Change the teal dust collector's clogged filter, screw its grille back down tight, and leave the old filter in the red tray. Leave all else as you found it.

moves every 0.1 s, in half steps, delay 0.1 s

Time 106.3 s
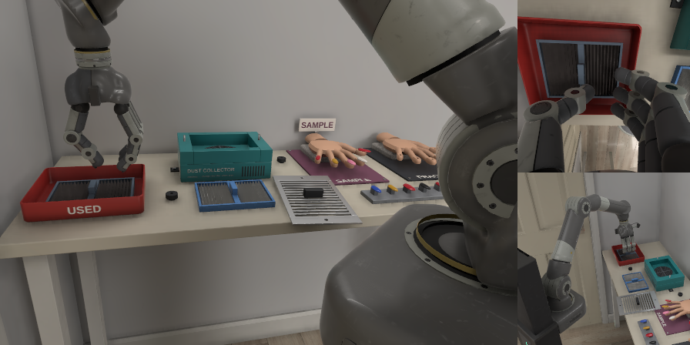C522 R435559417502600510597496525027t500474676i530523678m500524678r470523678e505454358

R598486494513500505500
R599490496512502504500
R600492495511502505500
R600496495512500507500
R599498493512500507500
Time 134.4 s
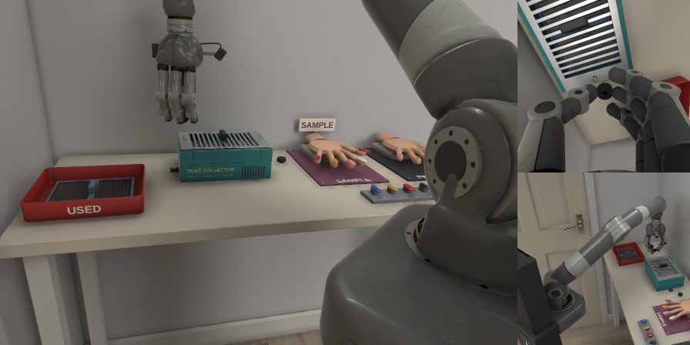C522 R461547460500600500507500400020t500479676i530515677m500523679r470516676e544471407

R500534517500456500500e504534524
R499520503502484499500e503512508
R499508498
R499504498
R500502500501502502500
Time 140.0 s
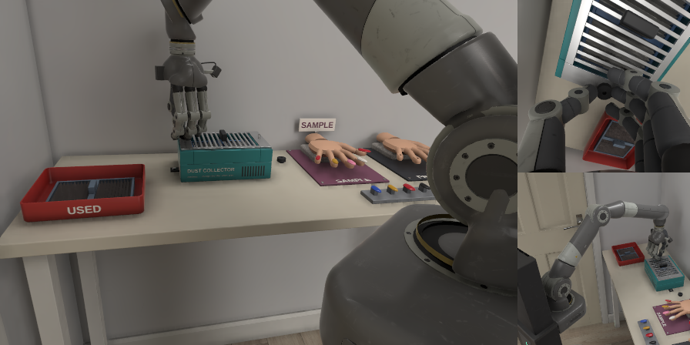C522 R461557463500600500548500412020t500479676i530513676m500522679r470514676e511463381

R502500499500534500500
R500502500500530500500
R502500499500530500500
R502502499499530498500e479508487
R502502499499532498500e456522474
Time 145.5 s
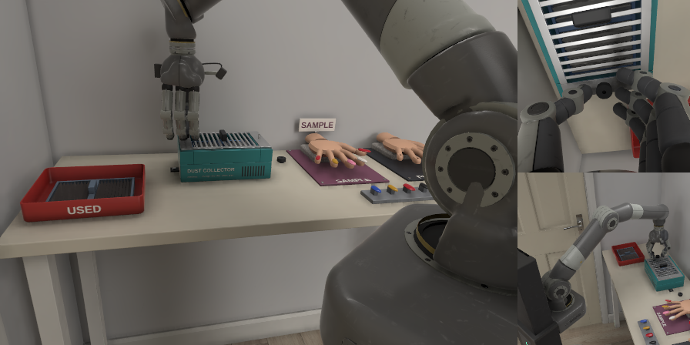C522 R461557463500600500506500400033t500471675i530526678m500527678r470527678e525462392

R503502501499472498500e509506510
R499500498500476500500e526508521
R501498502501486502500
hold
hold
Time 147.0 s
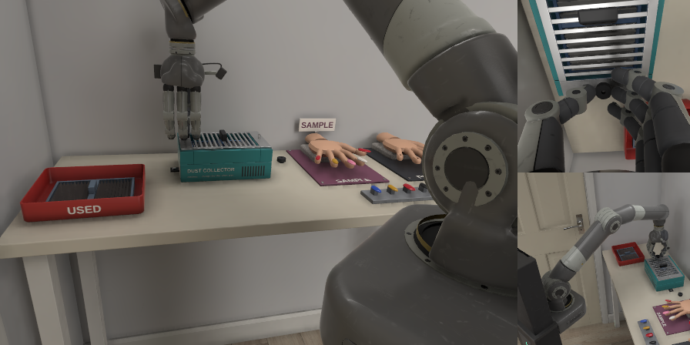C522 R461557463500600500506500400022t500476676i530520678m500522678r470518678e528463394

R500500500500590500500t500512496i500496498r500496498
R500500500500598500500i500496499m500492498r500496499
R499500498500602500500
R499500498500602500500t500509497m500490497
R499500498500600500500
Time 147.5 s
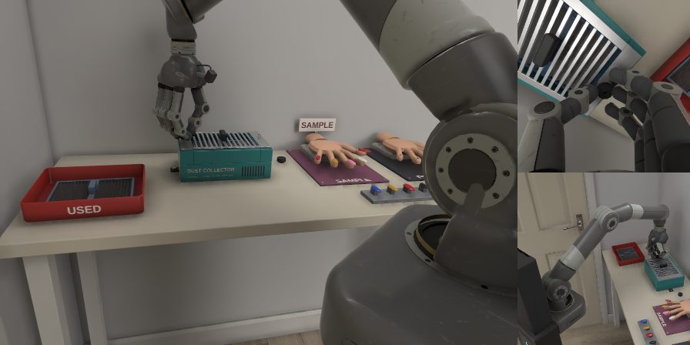C522 R461557463500600500426500433020t500480675i530516676m500523679r470513676e525462391

R499500498500600500500
R499500498500600500500i500499500
R497500499500602500500t500510497m500490497
R498500501500602500500
R498500501500602500500
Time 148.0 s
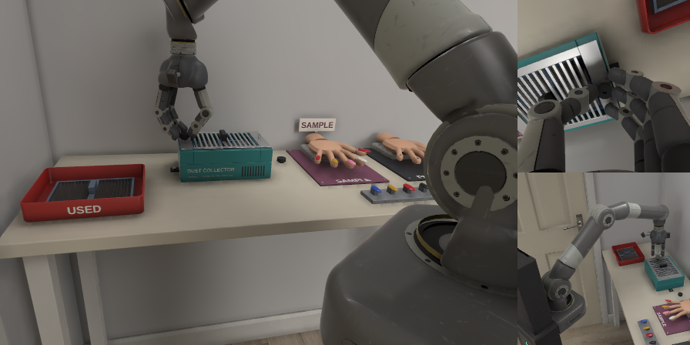C522 R461557463500600500406500533020t500479675i530515676m500522679r470513676e519461386

R498500501500604500500m500490497
R498500501500604500500
R498500501500604500500
R499500503502606499500
R499500503502606499500
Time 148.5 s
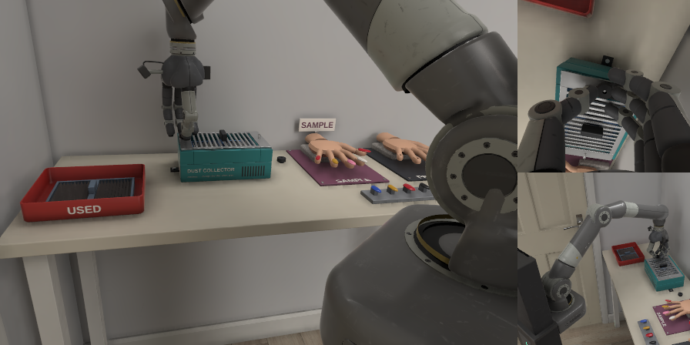C522 R461557462500600500468500595020t500479675i530514676m500522679r470513676e515462383

R499500503500606500500
R501500504500606500500
R502500503502606499500
R502500503502606499500
R502500503500606500500
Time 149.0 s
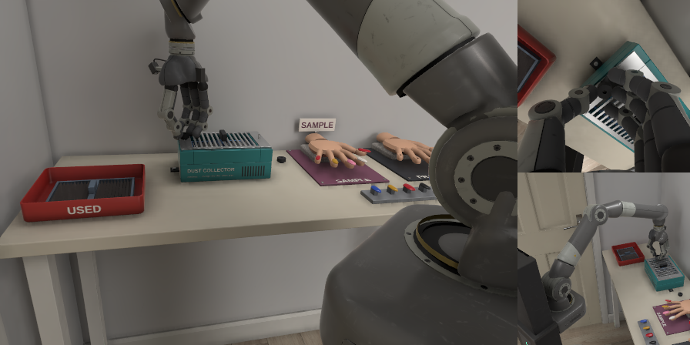C522 R461557462500600500564500577020t500480675i530514676m500522679r470513676e508464379

R502500503500606500500
R504500502502606499500
R503500501502606499500t500509497m500489497
R503500501500606500500
R503500501499606498500
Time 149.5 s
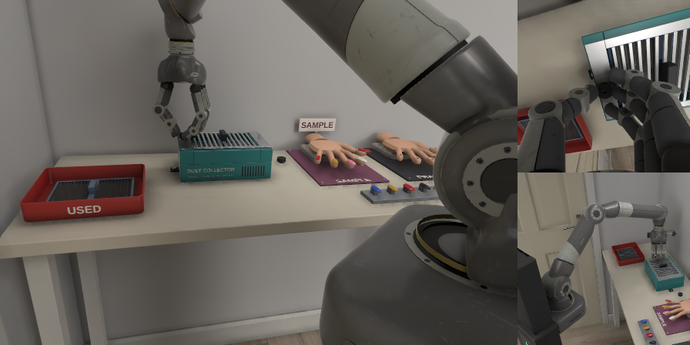C522 R461557463500600500597500475020t500479676i530514676m500522679r470513676e500468374

R503500501499606498500m500490497
R503502501500606500500
R502500499500606500500t500508497i500501500
R502500499499606498500
R502500499499590498500
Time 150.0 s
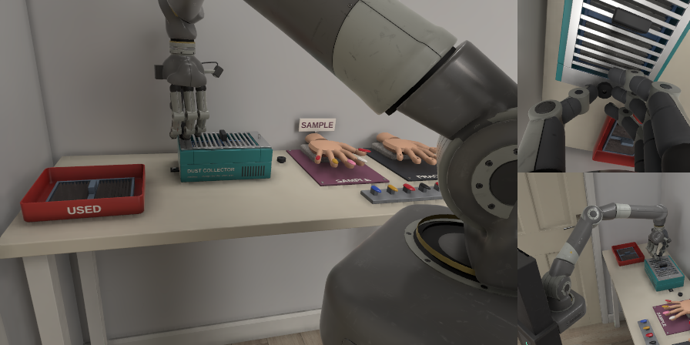C522 R461557463500600500538500408020t500479676i530515676m500522679r470513676e494473371

R502500499500564500500
R502500499500546500500
R500502500500540500500
R502502499500540500500e471538489
R501500497500534500500e458558485
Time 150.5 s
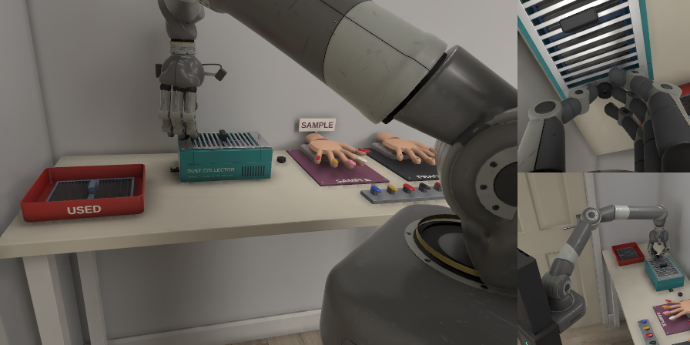C522 R461557463500600500479500402020t500479676i530515677m500522679r470513676e488481368

R497500499
hold
hold
R499500498500500500500
hold
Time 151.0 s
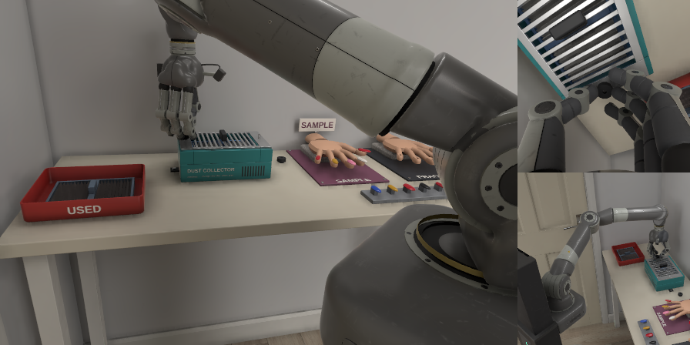C522 R461557463500600500472500404020t500479676i530515677m500522679r470513676e485485367

hold
R499500498500496500500t500505498m500494498e496508501
R499500498500492500500t500501500m500499500e493512500
R499500498500478500500t500499500i500501500m500501500r500501500e496508501
R500500500500458500500t500498500i500503500m500503500r500503500
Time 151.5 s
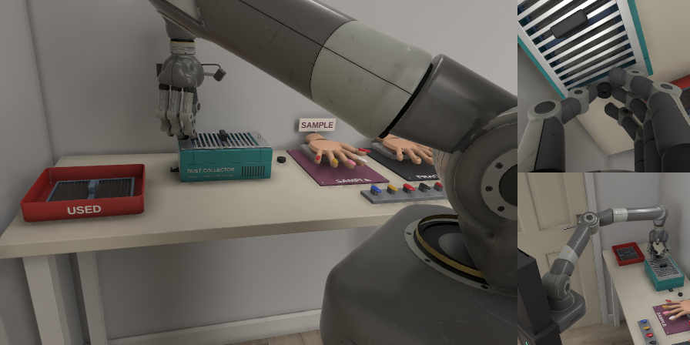C522 R461557463500600500477500403021t500478676i530515677m500523679r470513676e484486367

R500500500500428500500t500497500i500505500m500504500r500505500
R500500500500406500500t500494500i500507501m500506500r500509501
R502500499500402500500t500493499i500508501m500503499r500510501
R503500501500404500500t500495499r500508501
R500498500500402500500t500498500i500504501r500506501
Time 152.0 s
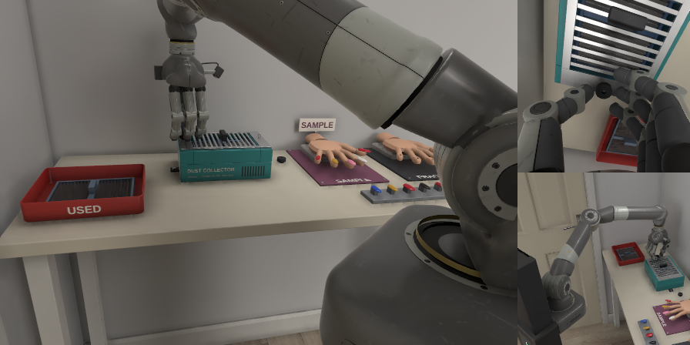C522 R461557463500600500552500414033t500472676i530523677m500528679r470522677e488480368

R500498500500398500500i500503501m500499500
R500500500500394500500
R501500502500392500500
R500500500500394500500
R500498500500394500500
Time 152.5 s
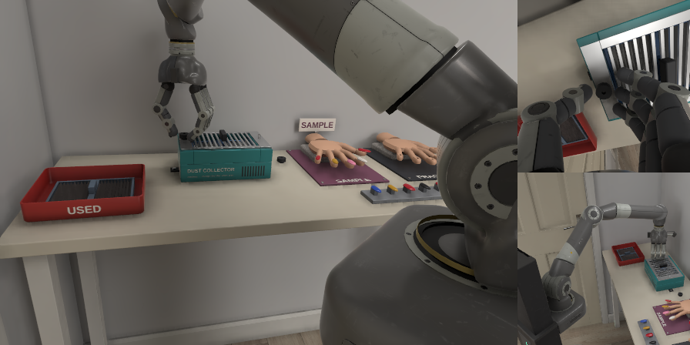C522 R461557463501600500600499509033t500471676i530527678m500527678r470527678e497471372

R500500500500394500500
R500500500500394500500
R502500499498394501500
R502498499498394501500
R500498500500394500500
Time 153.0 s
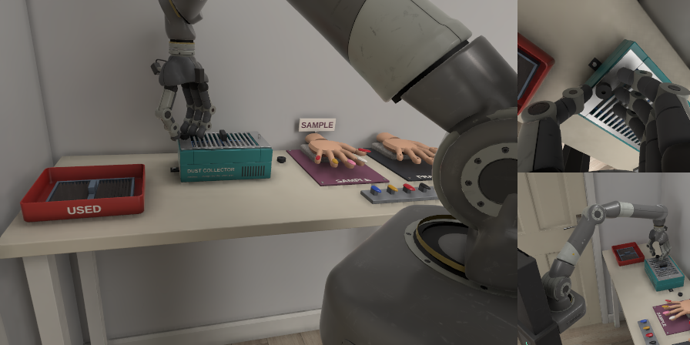C522 R461557463500600500553500585033t500471676i530527678m500527678r470527678e503467376

R500500500500392500500
R500500500500392500500
R501500502498394501500
R500500500498394501500
R500500500500394500500
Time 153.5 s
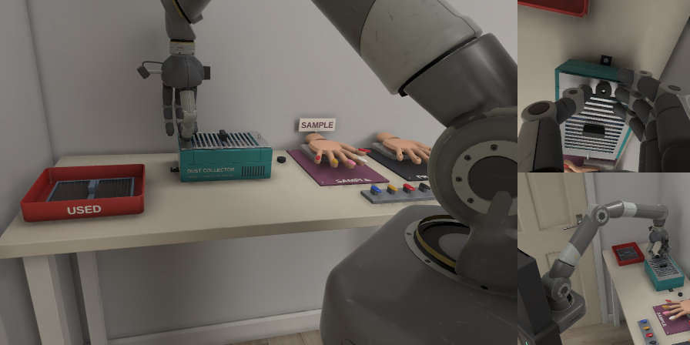C522 R461557463500600500454500589033t500471676i530527678m500527678r470527678e510463380

R502500499500394500500
R502500499500394500500
R500500500500394500500
R500500500500396500500e513498513
R500500500500398500500
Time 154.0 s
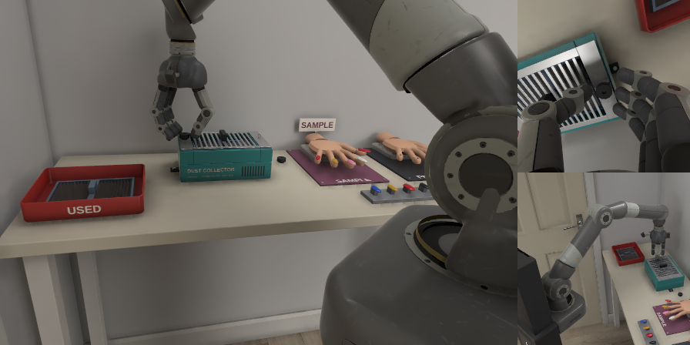C522 R461557463500600500400500496033t500471676i530527678m500527678r470527678e517462385

R500500500500398500500
R500500500498398501500
R500500500498400501500
R500500500500400500500
R500500500500398500500
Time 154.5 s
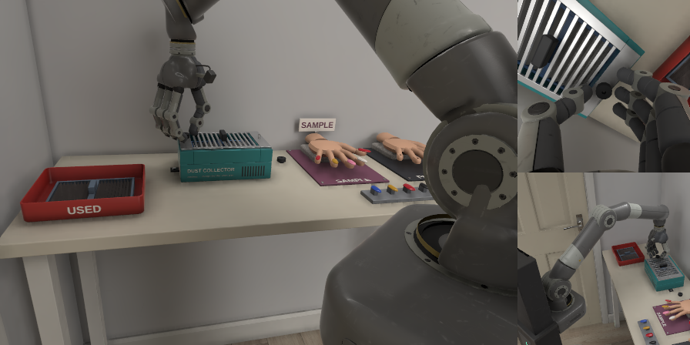C522 R461557463500600500448500415033t500471676i530527678m500527678r470527678e522462389

R500500500500408500500
R500500500500438500500
R500500500500460500500
R500500500500468500500
R500500500500470500500
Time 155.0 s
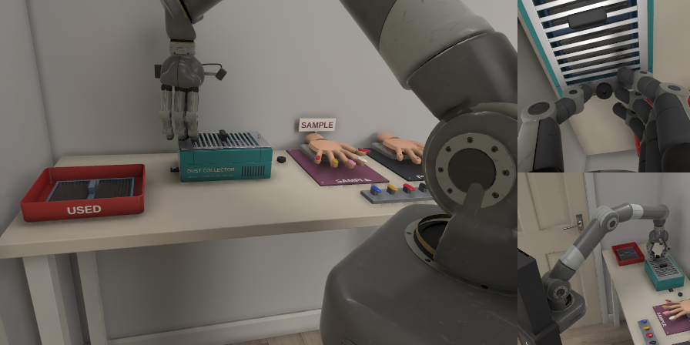C522 R461557463500600500501500400033t500471676i530527678m500527678r470527678e525462392

R500500500500470500500
R502502499500468500500e517504515
R500500500500476500500e525508522
hold
hold
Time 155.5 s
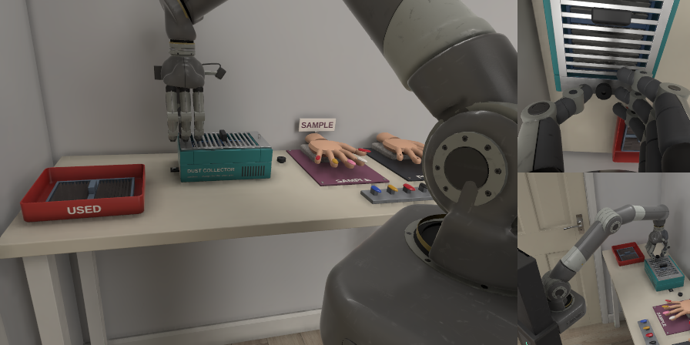C522 R461557463500600500526500404033t500471676i530527678m500527678r470527678e528463395

hold
Rt500501500i500499500m500498500
R502500499500502500500t500505500i500494500m500494500r500496500
R502500499500504500500
R500500500500504500500t500505500i500494500m500494500r500496500
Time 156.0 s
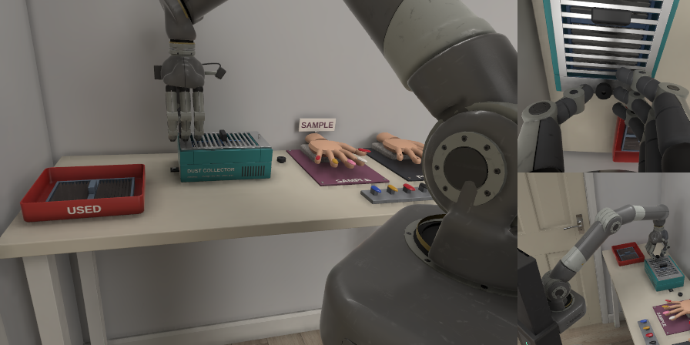C522 R461557463500600500525500403028t500473676i530524678m500524678r470525678e529463395

R500500500500506500500t500505500i500495500m500495500r500496500
R500500500500508500500t500505500m500499500r500496501
R500500500500510500500t500499500r500496500
R500500500500528500500t500503499m500496499r500500499
R500500500500550500500t500507498i500497499m500493498r500499499
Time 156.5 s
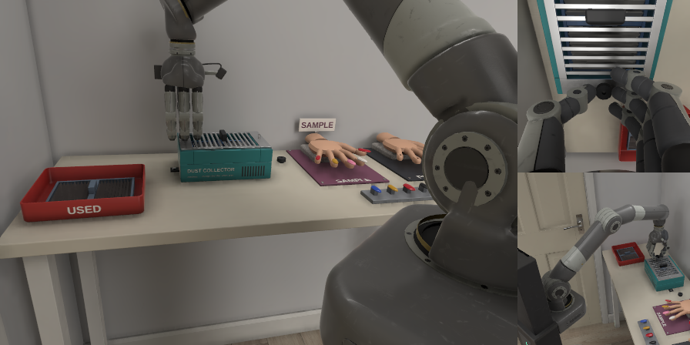C522 R461557463500600500516500401023t500476676i530518678m500522679r470519678e528463395

R500500500500574500500t500512496i500495498m500491497r500497499
R500500500500592500500t500512496i500495498m500491497
R499500498500598500500t500512496i500496499m500489497r500496499
R499500498500600500500t500511496i500497499
R499500498500600500500
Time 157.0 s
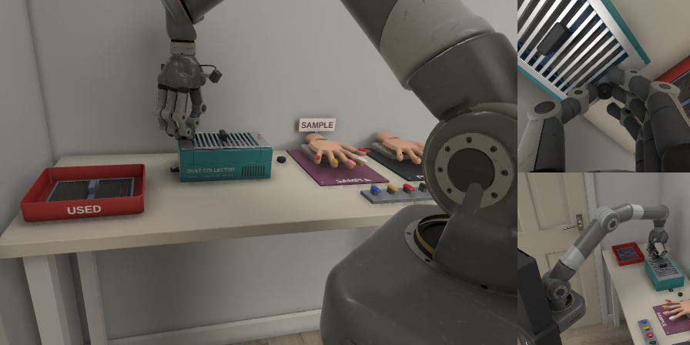C522 R461557463500600500441500419020t500479676i530513676m500522679r470516677e525462392

R499500498500600500500
R498500501500602500500
R498500501500602500500
R498500501502602499500
R498500501502604499500t500509497
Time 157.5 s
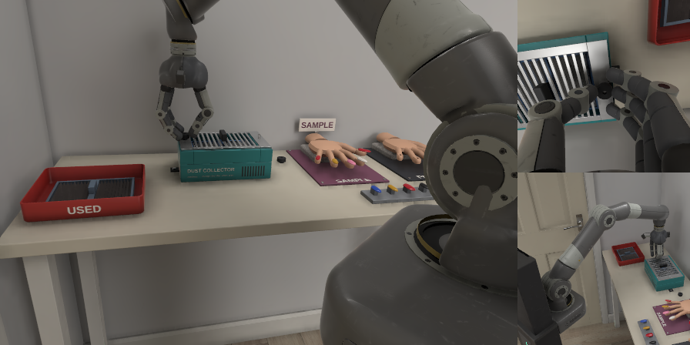C522 R461557462500600500400500505020t500479676i530512676m500522679r470515676e521462388

R498500501500604500500
R499500503500606500500
R499500503500606500500
R499500503502606499500
R502500503502606499500
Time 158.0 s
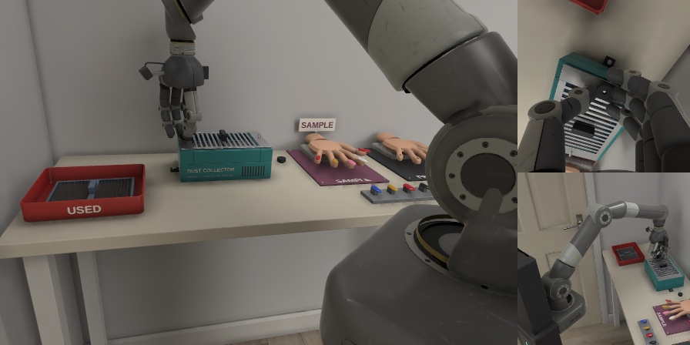C522 R461557462500600500451500587020t500479676i530512676m500522679r470515676e515462384

R501500502500606500500
R502500503500606500500
R502500503502606499500t500508497i500501500r500501500
R502500503502606499500
R504500502500606500500
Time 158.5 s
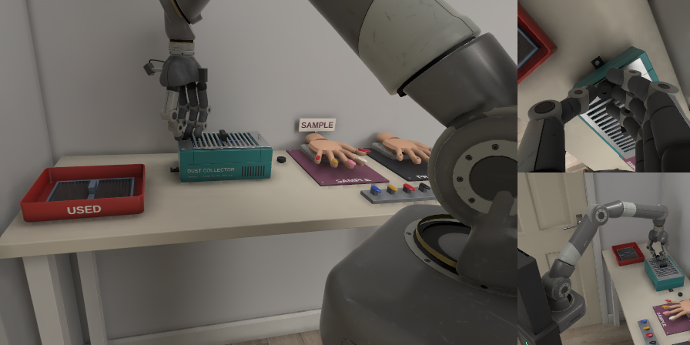C522 R461557462500600500558500581020t500478676i530512676m500522679r470516676e508464379

R503500501500606500500t500509497
R503500501500606500500t500510496i500499500r500499500
R503500501500606500500t500511496m500489496
R503500501499606498500
R502500499499606498500
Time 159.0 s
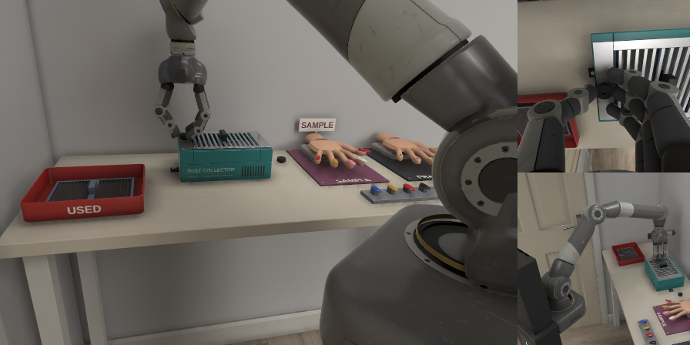C522 R461557463500600500600500503020t500478676i530512676m500521679r470515676e503467376

R502500499501606497500
R502500499502606499500
R502500499500604500500
R502500499500604500500t500509497
R500500500500606500500
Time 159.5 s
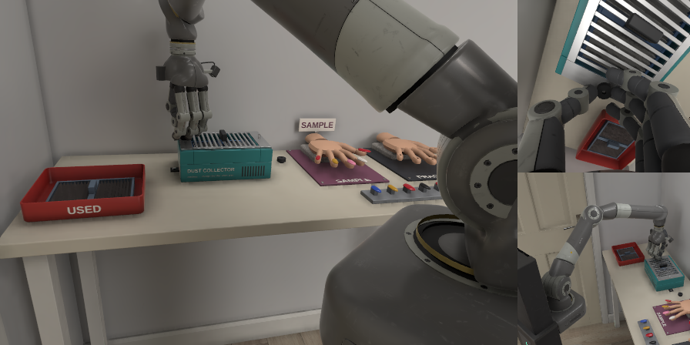C522 R461557463500600500555500416020t500479676i530512676m500522679r470515676e496472371

R501500497500588500500
R499500498500560500500
R500500500500546500500
R500500500497540499500e485522496
R500500500497540499500e470544491
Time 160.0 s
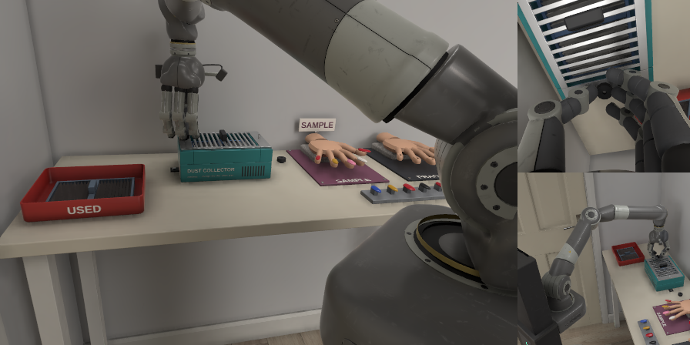C522 R461557463500600500486500401020t500479676i530512676m500522679r470515676e489479369

R499500498500532500500e465552487
hold
R499500498500504500500
hold
Rt500508497
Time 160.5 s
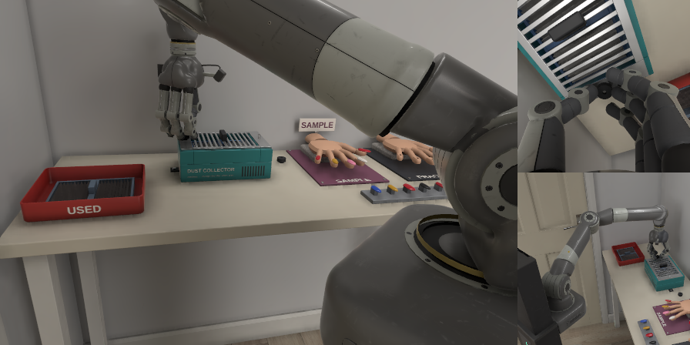C522 R461557463500600500471500404020t500479676i530512676m500522679r470515676e485485367

R500500500500496500500t500504498m500494498
R500500500500494500500t500501500m500499500e496506501
R499500498500486500500t500499500i500502500m500501500r500501500e492514498
R499500498500470500500t500497500i500503500m500503500r500503500
R500500500498446501500t500496500i500505500m500504500r500505500
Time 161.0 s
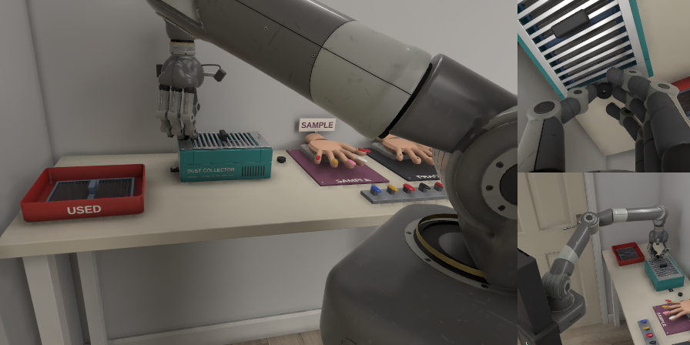C522 R461557463500600500480500402023t500477676i530512676m500523679r470516676e484487366

R500500500498418501500t500493500i500510501m500506500r500508501
R501500502500404500500i500511501m500503499r500508501
R501498502500404500500t500497500i500509502r500506501
R500498500500404500500i500506501r500504501
R502500499501400502500
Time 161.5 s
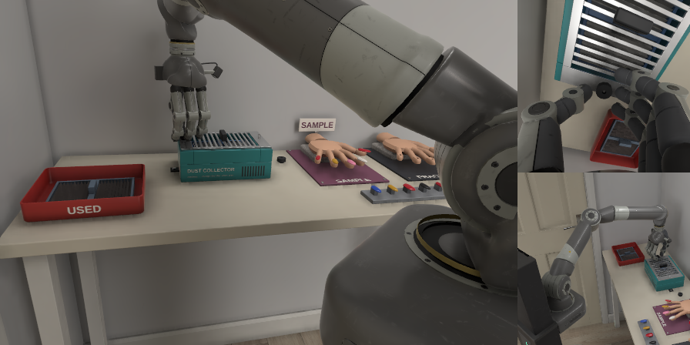C522 R461557463500600499565499424034t500471676i530525678m500528678r470525677e490478369

R502500499501396502500
R500500500500394500500m500499500
R500500500500394500500
R500500500500394500500
R500498500500394500500r500501500
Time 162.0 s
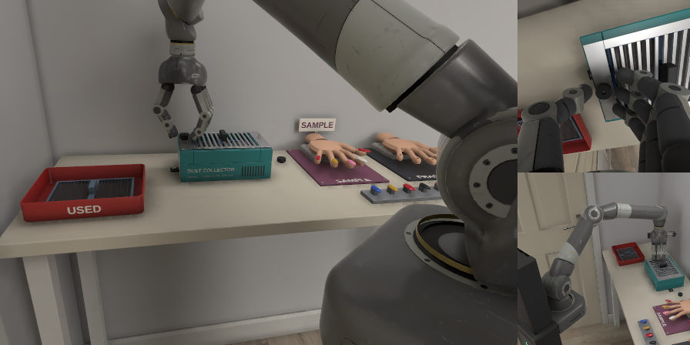C522 R461558463500600500599500516033t500471676i530527678m500527678r470526678e497470373

R500498500500394500500
R500500500500394500500
R502500499500394500500
R502500499500394500500
R500498500498394501500
